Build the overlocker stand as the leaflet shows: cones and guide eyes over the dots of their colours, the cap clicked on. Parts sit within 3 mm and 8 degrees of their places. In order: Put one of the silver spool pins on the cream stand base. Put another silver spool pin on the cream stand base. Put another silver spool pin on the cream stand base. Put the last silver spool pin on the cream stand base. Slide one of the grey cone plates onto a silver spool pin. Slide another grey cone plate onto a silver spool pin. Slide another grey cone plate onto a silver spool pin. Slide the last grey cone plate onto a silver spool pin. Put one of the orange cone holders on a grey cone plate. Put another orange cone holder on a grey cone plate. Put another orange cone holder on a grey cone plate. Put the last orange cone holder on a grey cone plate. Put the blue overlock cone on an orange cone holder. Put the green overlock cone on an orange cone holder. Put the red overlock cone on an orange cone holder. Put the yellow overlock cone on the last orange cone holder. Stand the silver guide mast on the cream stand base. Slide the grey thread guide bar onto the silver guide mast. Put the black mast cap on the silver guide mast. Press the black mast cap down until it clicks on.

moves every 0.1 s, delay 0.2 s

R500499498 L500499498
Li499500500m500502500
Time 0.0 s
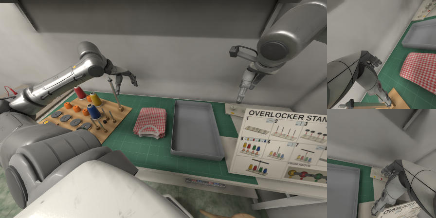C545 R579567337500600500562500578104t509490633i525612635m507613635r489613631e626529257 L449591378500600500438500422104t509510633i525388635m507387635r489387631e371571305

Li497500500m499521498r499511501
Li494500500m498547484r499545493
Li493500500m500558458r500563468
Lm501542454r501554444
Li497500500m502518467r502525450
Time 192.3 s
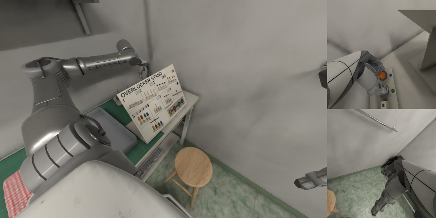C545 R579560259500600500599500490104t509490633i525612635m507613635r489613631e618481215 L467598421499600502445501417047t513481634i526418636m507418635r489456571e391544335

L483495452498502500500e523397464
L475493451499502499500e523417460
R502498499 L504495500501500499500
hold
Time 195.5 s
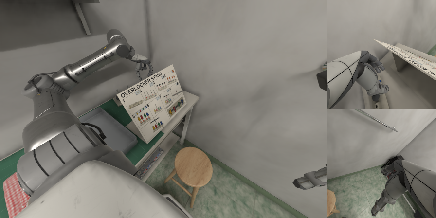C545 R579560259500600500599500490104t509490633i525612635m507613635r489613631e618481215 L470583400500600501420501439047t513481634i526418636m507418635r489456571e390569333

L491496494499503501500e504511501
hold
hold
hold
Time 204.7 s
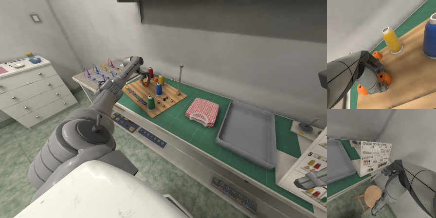C545 R579560259500600500599500490104t509490633i525612635m507613635r489613631e618481215 L462631460500600500431500427030t514475634i526429636m507428635r489456571e434583357

Lt501488498i499507498r500500497
Lt501488498i499508498r500500497
Lt501488497r500500497
L501497498t501488497m499505498r500500497
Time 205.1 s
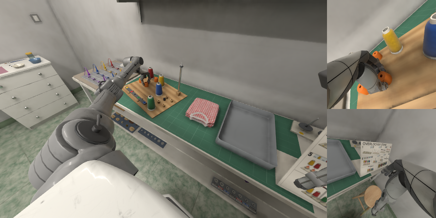C545 R579560259500600500599500490104t509490633i525612635m507613635r489613631e618481215 L462631460500600500431500427029t515474634i526429636m507428635r489456567e434583357

L501489498t501487497r500499497
L502479496t501487497r500499497
L505468487t501487497i498509498r500499497
L509461477500501500500t501487497r500499498
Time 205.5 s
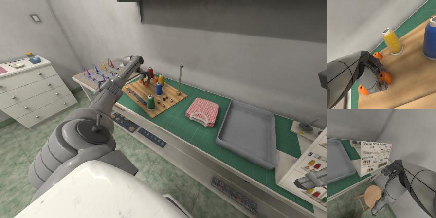C545 R579560259500600500599500490104t509490633i525612635m507613635r489613631e618481215 L463628460500600500431500427029t515473634i526429636m506429635r489456563e432582356

L515460468500502500500t501486497r500499498
L520462462500503500500t501485496i498510497m500505498r500498499
L525466458500504500500t501485496
L528469457499504499500t501485496
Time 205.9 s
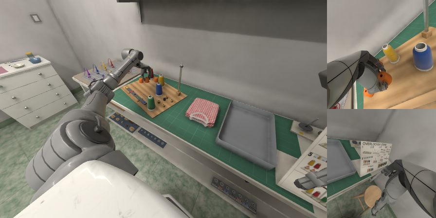C545 R579560259500600500599500490104t509490633i525612635m507613635r489613631e618481215 L468612449499600501430500429029t515473634i526428636m506429635r489454560e421583352

L531472457499503499500t501485497
L534474458499503499500t501485497
L537475460499504500500t501485497
L539477462498504500500t501485496
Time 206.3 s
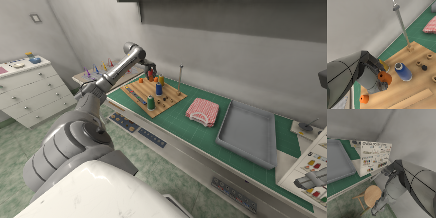C545 R579560259500600500599500490104t509490633i525612635m507613635r489613631e618481215 L481601432500600502427501432029t515473634i526429636m506429635r489453560e414583349

L542478465499504500500t501485496
L545478467499504499500t500485496
L547478469499504499500t500485496
L548479473499504499500t500485496
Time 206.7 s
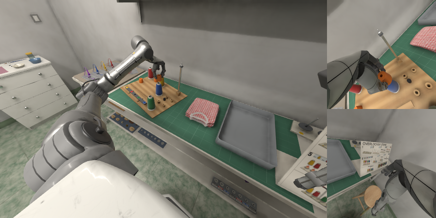C545 R579560259500600500599500490104t509490633i525612635m507613635r489613631e618481215 L498592418499600501423500436028t515473634i526429636m506429635r489453560e419582351

L550480477499504500500t500485496
L552482479500504500500t500485497m501504499
L553483482500504500500t500485497
L554486485500504499500t500485497
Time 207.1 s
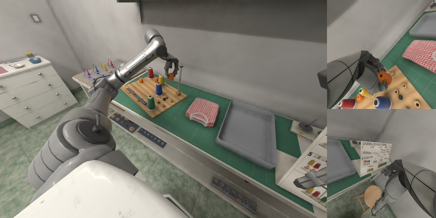C545 R579560259500600500599500490104t509490633i525612635m507613635r489613631e618481215 L519584408499600500420499441028t515473634i526429636m506429635r489453560e432579358

L551492488500503499500t500485497
L546500491500503499500t500485496
L532508494t500485496
L518512497t500485496
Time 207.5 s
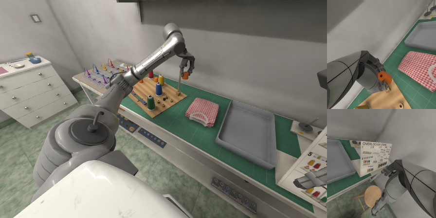C545 R579560259500600500599500490104t509490633i525612635m507613635r489613631e617480216 L539581403499600500417499445029t515473634i526429636m507429635r489453560e450578362

L506509498t500485496
L501503499t500485496
Lt500485497
Lt499485497
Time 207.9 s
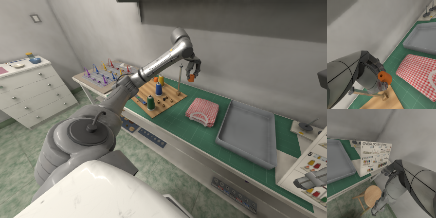C545 R579560259500600500599500490104t509490633i525612635m507613635r489613631e618480215 L544585403500600500416500445029t515473634i526429636m507429635r489453560e453580362

Lt499485497
Lt499485496
Lt499485496
L499499499t499485496
Lt499485496
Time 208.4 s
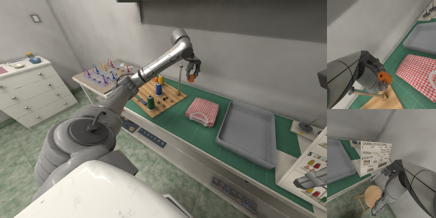C545 R579560259500600500599500490104t509490633i525612635m507613635r489613631e617480215 L544585403500600500416500445029t515473634i526429636m507429635r489453560e453580362

L500499499t499485496i499510497
Lt499485497
Lt499485497
Lt499485497 B501500498
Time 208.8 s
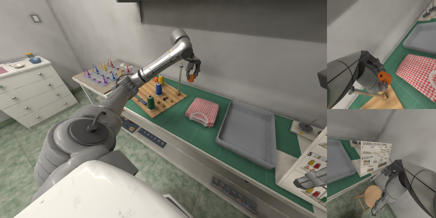C545 R579560259500600500599500490104t509490633i525612635m507613635r489613631e618480215 L544585403500600500416500445029t515473634i526429636m507429635r489453560e453580362

Lt499485497 B502501492
Lt499485496 B504503482
Lt499485496 B507505472
Lt499485496 B510507463
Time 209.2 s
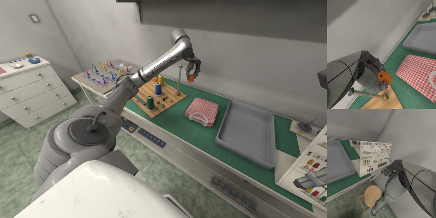C545 R579560259500600500599500490104t509490633i525612635m507613635r489613631e618480215 L544585403500600500416500445029t515473634i526429636m507429635r489453560e454580362

Lt499485496 B512508454
Lt499485497 B514509446
Lt499485497 B516509439
Lt499485497 B518510432
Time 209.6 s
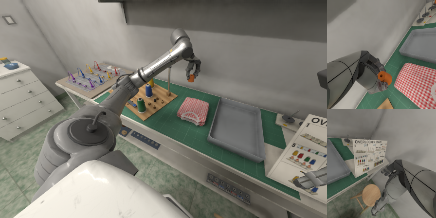C545 R579560259500600500599500490104t509490633i525612635m507613635r489613631e618481214 L545585403500600500416500445029t515473634i527429636m507429635r489453560e456580363

Lt499485496 B520512426
Lt499485496 B521513422
Lt499485496 B522513419
Lt499485496 B522512417
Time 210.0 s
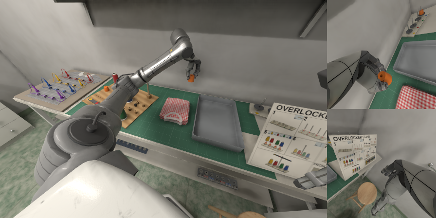C545 R579560259500600500599500490104t509490633i525612635m507613635r489613631e618481213 L544585403500600500416500445029t515473634i527429636m507429635r489453560e457580364

Lt499485496 B523513415
Lt499485496 B523513415
Lt499485496 B522513417
Lt499485496 B521512419
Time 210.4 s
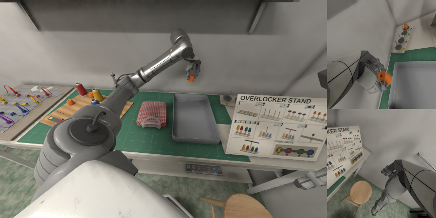C545 R579560259500600500599500490104t509490633i525612635m507613635r489613631e618480213 L544585403500600500416500445028t515473634i527429636m507429635r489453560e458580364

Lt499485496 B520512422
Lt499485496 B519511427
Lt499485497 B518511433
Lt499485497 B516510440
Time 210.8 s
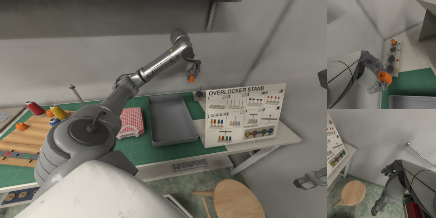C545 R579560259500600500599500490104t509490633i525612635m507613635r489613631e618480213 L544585403500600500416500445028t515473634i527429636m507429635r489453560e457580363

Lt499485496 B514509448
Lt500485496 B512507456
Lt500485496 B510506464
Lt500485496 B507504473
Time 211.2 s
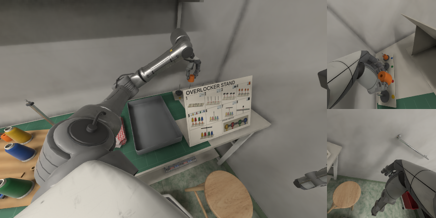C545 R579560259500600500599500490104t509490633i525612635m507613635r489613631e617480214 L544585403500600500416500445028t515473634i527429636m507429635r489453560e455580363

Lt500485496 B504502483
Lt500485496
Lt500485496
Lt500485496
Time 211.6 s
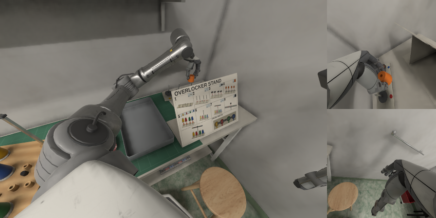C545 R579560259500600500599500490104t509490633i525612635m507613635r489613631e617480215 L544585403500600500416500445028t515473634i527429636m507429635r489453560e453580361

Lt500485497
Lt500485497
Lt500485497
Lt500485496
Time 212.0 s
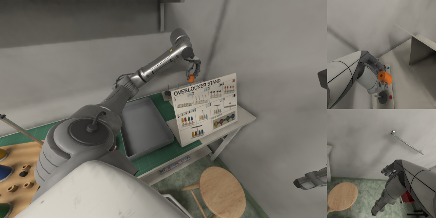C545 R579560259500600500599500490104t509490633i525612635m507613635r489613631e618480215 L544585403500600500416500445029t515473634i527429636m507429635r489453560e453580362

Lt500485496
Lt500485496
Lt500485496
Lt500485496
L501496501t500485496i498510497
L502492505t500485496
L505494514t500485497
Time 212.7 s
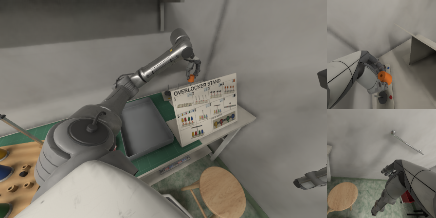C545 R579560259500600500599500490104t509490633i525612635m507613635r489613631e618480215 L544585403500600500416500445028t515473634i527429636m507429635r489453560e453580362

L509502526500499500500t500485497
L512512536t500485496
L514520544501498500500t500485496
L515525545t500485496
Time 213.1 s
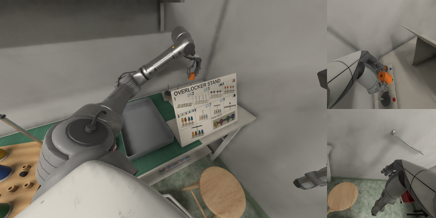C545 R579560259500600500599500490104t509490633i525612635m507613635r489613631e618480216 L547584410500600499417500445029t515473634i526429636m507429635r489453560e457577363

L514528543t500485496
L511529534501499500500t500485496
L506528520t500485496
L503521508t500485497
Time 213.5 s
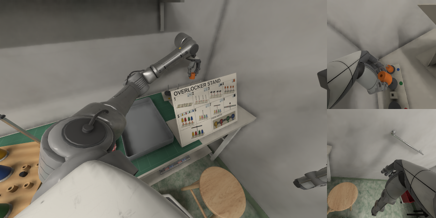C545 R579560259500600500599500490104t509490633i525612635m507613635r489613631e617480215 L553596430500600499417499444028t515473634i526429636m507429635r489453560e471575362

L500511502t500485497
L500503499t500485497
Lt500485496
Lt500485496
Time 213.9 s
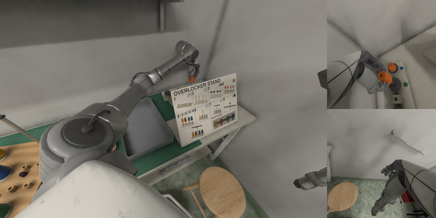C545 R579560259500600500599500490104t509490633i525612635m507613635r489613631e617480215 L554603434500600499418499443029t515473634i526429636m507429635r489453560e473577362

L500498499501500500500t500485496
Lt500485496
Lt500485496
L500500498501500499500t500485496
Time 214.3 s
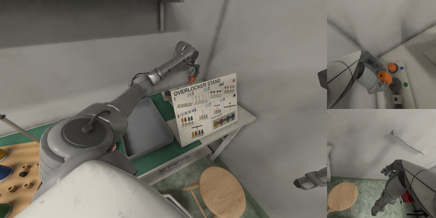C545 R579560259500600500599500490104t509490633i525612635m507613635r489613631e617480215 L554604434500600500418500443029t515473634i526429636m507429635r489453560e473577362

L500502499t500485496
L500503499t500485497
L500504499t500485497
L500505498t500485497
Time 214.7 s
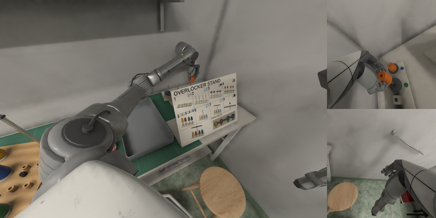C545 R579560259500600500599500490104t509490633i525612635m507613635r489613631e617480215 L554604434501600501418501443028t515473634i526429636m507429635r489453560e472578361

L500505498t500485496
L500505498t500485496
L499503499t500485496
L499501499t500485496
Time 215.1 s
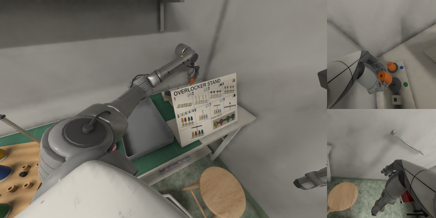C545 R579560259500600500599500490104t509490633i525612635m507613635r489613631e617480215 L554607434501600501418501443029t515473634i526429636m507429635r489453560e472580361

Lt500485496
Lt500485496
L500498498t500485496
Lt500485497
Lt500485497
L500498498t500485497
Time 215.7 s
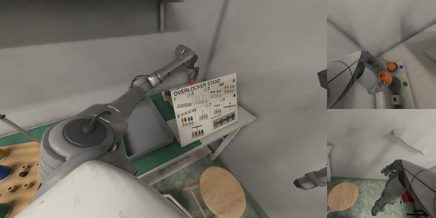C545 R579560259500600500599500490104t509490633i525612635m507613635r489613631e617480215 L554608434501600501418501443029t515473634i526429636m507429635r489453560e472580361

Lt500485496
Lt500485496
Lt500485496
Lt500485496
L500499499t500485496
L500503499t500485496
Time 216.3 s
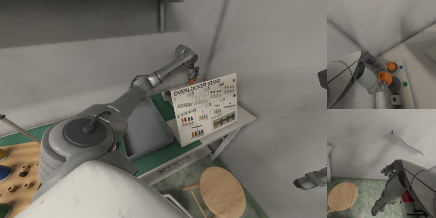C545 R579560259500600500599500490104t509490633i525612635m507613635r489613631e617480215 L554608434501600501418501443029t515473634i526429636m507429635r489453560e472580361

L500509498t500485496i498511497
L499517499t500485497
L499522499t500485497
L499525499t500485497
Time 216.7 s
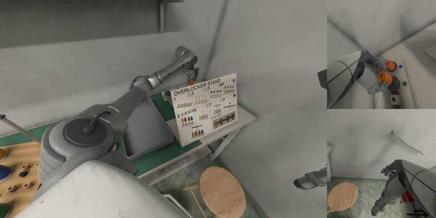C545 R579560259500600500599500490104t509490633i525612635m507613635r489613631e617480215 L554612434501600501418501443029t515473634i526429636m507429635r489453560e472582361

L499524499t500485496m500504499
L500518500t500485496
L500511499t500488497i498508498m500503499
L500505499t500496500i499503500m500501500
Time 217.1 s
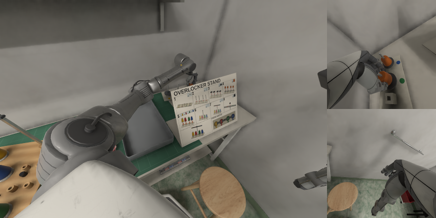C545 R579560259500600500599500490104t509490633i525612635m507613635r489613631e617480215 L554622434501600501418501443029t515473634i526429636m507429635r489453560e472586359

L499503498t500501500i500499500m500499500
hold
Lt500501500m500499500
Li500499500m500499500
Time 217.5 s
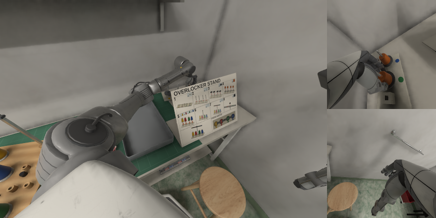C545 R579560259500600500599500490104t509490633i525612635m507613635r489613631e617480215 L554624434501600501418501443032t514475634i526427636m507427635r489453560e472588359

Lt500503500i500497500m500497500
Lt499504500i500492500m500493500r500501503
Lt500503500i499494500m500495500r500503506
Lt500501500i499497500r500503507
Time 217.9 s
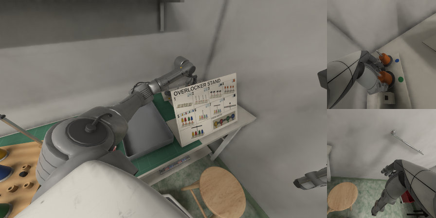C545 R579560259500600500599500490104t509490633i525612635m507613635r489613631e617480215 L554624434501600501418501443038t514478634i527424636m507424635r489453561e472588359

L500497499t500499500r500502507
L500491499
L500482498t500501500i500499500m500499500r500500503
L499470496t500502500i500497500m500497500
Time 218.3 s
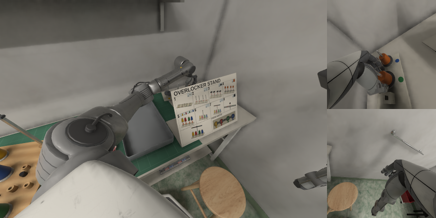C545 R579560259500600500599500490104t509490633i525612635m507613635r489613631e617480215 L554623434501600501418501443041t514478634i526421636m507421635r489457570e472587359

L498461493r500500501
L496456485500502501500t500502500
L494455477500505501500
L492457469500509500500e482488505
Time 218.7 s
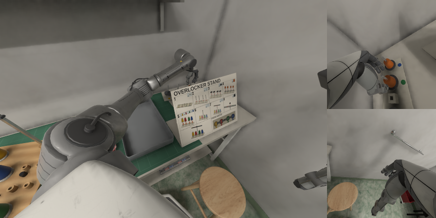C545 R579560259500600500599500490104t509490633i525612635m507613635r489613631e617480215 L553609432500600501417501444046t514480634i526418636m507418635r489457571e470582361

L491461464500511500500e480489504
L490464461499512500500
L490468460499513500500
L490474463499512500500
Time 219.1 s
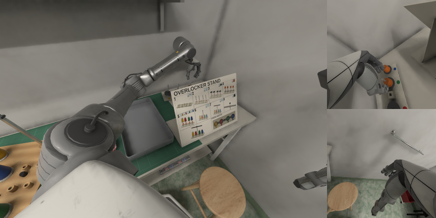C545 R579560259500600500599500490104t509490633i525612635m507613635r489613631e618480216 L550592418501600502410502456047t513481634i526418636m507418635r489457571e461578362

L491479468499510500500
L494490475499507501500
L496499483
L499503491
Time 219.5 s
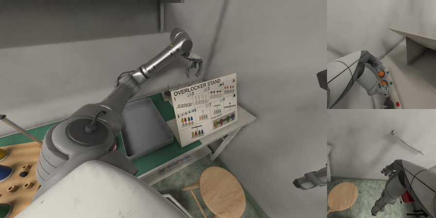C545 R579560259500600500599500490104t509490633i525612635m507613635r489613631e618481216 L546584405501600502405501469047t513481634i526418636m507418635r489457571e455577362

L500501496
hold
hold
hold
B499500505
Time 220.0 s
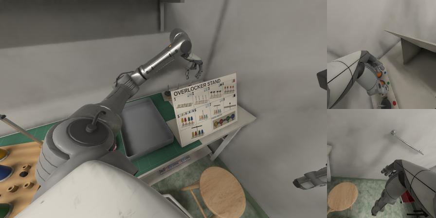C545 R579560259500600500599500490104t509490633i525612635m507613635r489613631e618481216 L546585403500600501405501469047t513481634i526418636m507418635r489457571e454578362

B496499515
B493499526
L498498498500500499500 B490498536
B487498546
B484497555
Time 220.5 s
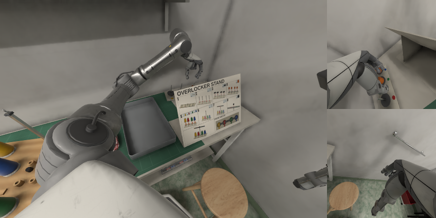C545 R579560259500600500599500490104t509490633i525612635m507613635r489613631e617480217 L546585403500600501405500469047t513481634i526418636m507418635r489457571e450578361

B482497563
B481497570
B480496575
B478496579
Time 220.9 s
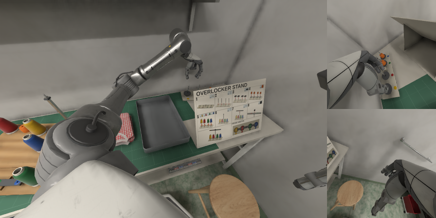C545 R579560259500600500599500490104t509490633i525612635m507613635r489613631e617480218 L546585403501600501405501469047t513481634i526418636m507418635r489457571e449578360

B477496582
B477496583
B477495583
B477495582
